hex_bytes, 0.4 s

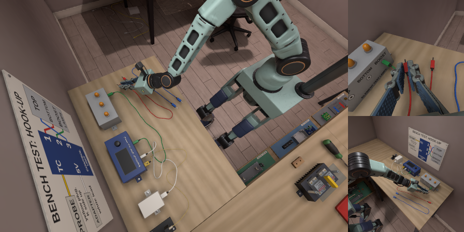R -200 673 428, -80 55 22, 27 0 96, 10. Camera 744, 7 93 37, 100 -7 0

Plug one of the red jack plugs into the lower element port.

7A176A75CAE47F6618FFF
